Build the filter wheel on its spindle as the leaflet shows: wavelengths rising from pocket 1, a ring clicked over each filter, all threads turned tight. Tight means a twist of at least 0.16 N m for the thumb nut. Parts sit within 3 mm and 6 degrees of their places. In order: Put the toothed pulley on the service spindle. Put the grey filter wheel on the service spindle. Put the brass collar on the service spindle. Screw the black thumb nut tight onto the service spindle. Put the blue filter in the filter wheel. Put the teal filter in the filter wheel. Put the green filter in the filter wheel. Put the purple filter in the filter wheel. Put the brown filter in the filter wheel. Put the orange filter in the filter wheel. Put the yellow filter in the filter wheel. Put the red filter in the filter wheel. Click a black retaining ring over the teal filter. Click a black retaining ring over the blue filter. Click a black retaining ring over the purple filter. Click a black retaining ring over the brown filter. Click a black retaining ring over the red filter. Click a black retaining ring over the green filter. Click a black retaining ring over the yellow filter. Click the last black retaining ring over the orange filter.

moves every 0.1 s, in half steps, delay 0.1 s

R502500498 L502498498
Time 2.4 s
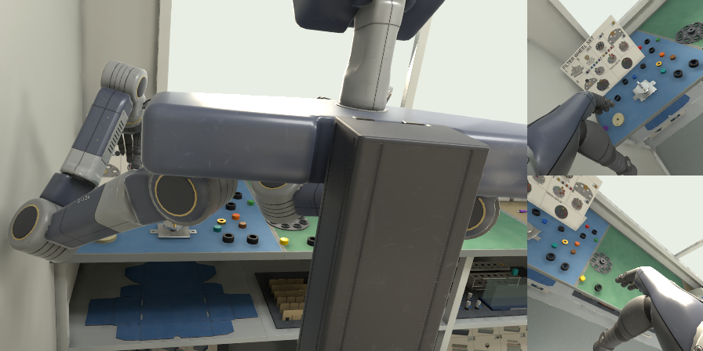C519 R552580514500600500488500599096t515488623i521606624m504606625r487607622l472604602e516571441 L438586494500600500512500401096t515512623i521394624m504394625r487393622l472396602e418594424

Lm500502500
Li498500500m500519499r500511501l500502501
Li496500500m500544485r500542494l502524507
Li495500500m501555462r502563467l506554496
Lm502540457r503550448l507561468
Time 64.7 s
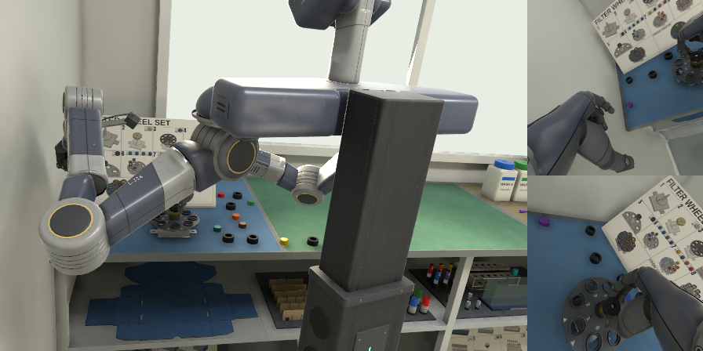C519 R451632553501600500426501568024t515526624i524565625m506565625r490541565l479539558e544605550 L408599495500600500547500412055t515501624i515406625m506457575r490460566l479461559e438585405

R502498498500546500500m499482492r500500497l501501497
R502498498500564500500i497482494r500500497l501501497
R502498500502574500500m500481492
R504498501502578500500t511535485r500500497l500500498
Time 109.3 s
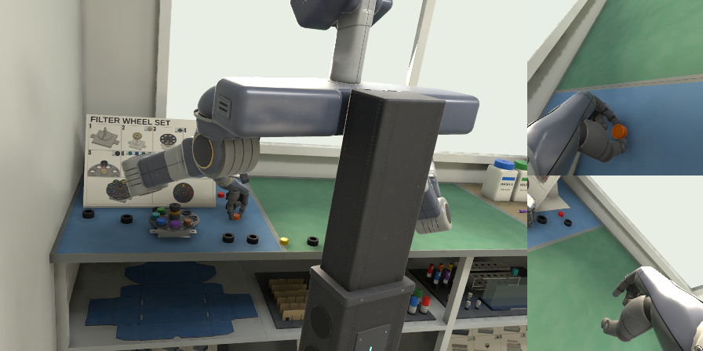C519 R593599593500600500453500588025t515519624i515575625m506544574r490540566l479539559e626611532 L495649589500600500438500421013t516473625i515436626m506456574r490460566l479461560e440592501

Lt499498500i500505499
L498498498t500493498i501508497m500500499r500500499l500500499
L498480498t501487496i502512495m500500497r500500497l501500497
L495460493500496500500t502486496i502513496
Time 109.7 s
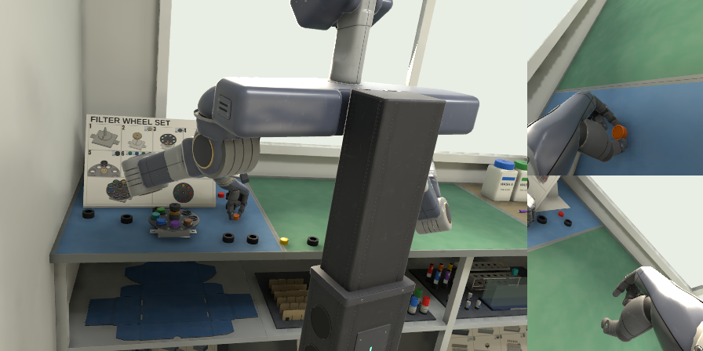C519 R593600593500600500453500588025t515519624i515575625m506544574r490540566l479539559e626611532 L494648589500600500438500421011t515473624i515438626m506456573r490460565l479461559e440592501

L473452480500486500500t502485496i502513496m500500497r500500497l501499497e468478481
L445456461500476500500m500500497r500500497l501499497e452480458
L423462446500470500500m500500497e445488435
L412466438500466500500t501486497m500500497r500500497l500500498e449494423
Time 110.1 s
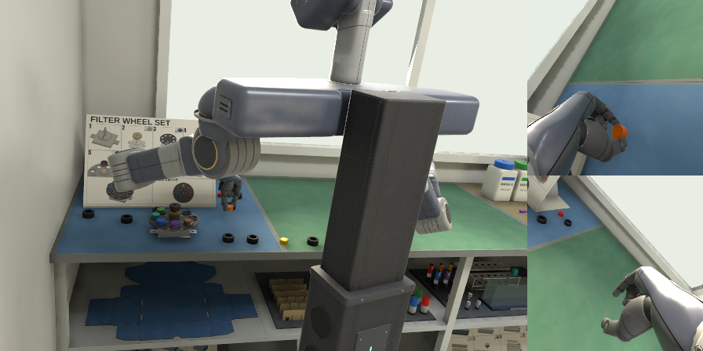C519 R593599593500600500453500588025t515519624i515575625m506544574r490540566l479539559e626611532 L484639582500600500452500412011t515472624i515438626m506456569r490460561l479460555e431588492

L410468438500464500500e455496420
L412472438498464500500m500500497r500499497l500500498e464500420
L420476443498468500500e473498427
L431484451500472500500m500500497l500499498e481498438
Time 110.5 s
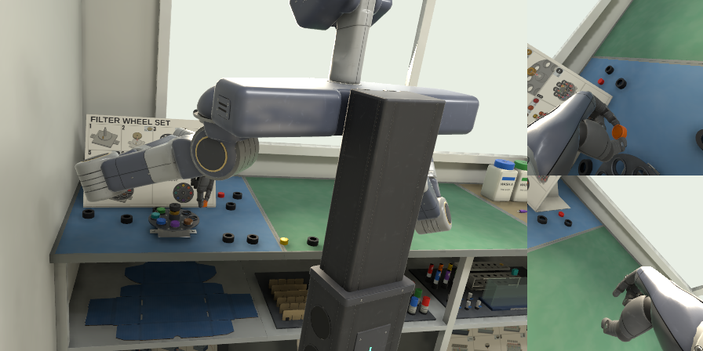C519 R593599593500600500453500588025t515519624i515575625m506544574r490540566l479539559e626611532 L465633569500600500477500403011t515472625i515438626m506456566r490459558l479460553e422588474

L452498467500480502500m500500497r499499498
L475510480498490500500
L489510492498496500500
Lm500499499r500498499l500499499
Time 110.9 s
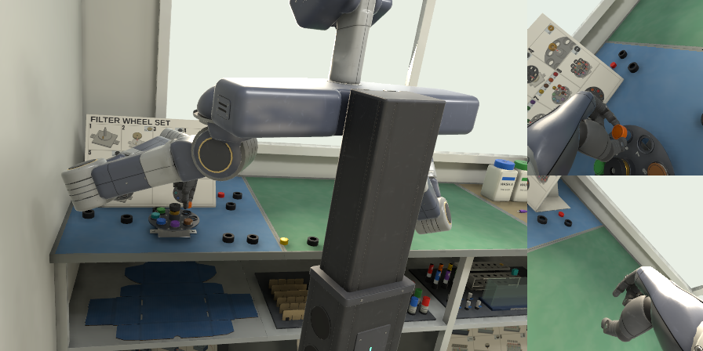C519 R593599593500600500453500588025t515519624i515575625m506544574r490540566l479539559e626611532 L458634565500600500487500401011t515472625i515438626m506456563r490458556l478459551e421589468

hold
hold
L500506498
L500514498
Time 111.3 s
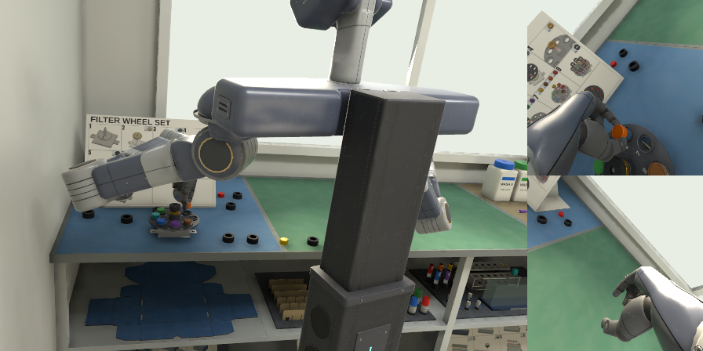C519 R593599593500600500453500588025t515519624i515575625m506544574r490540566l479539559e626611532 L458634565500600500487500401011t515472625i515438626m506455563r490457555l478458550e421589468

L500518498
L500516498
L500510498
L500506498
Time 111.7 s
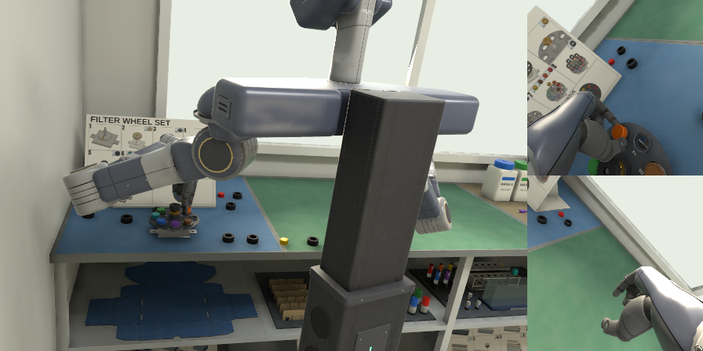C519 R593599593500600500453500588025t515519624i515575625m506544574r490540566l479539559e626611532 L458638565500600499487499401011t515472625i515438626m506455563r490457555l478458550e422591467

L500504498
L500504498
hold
hold
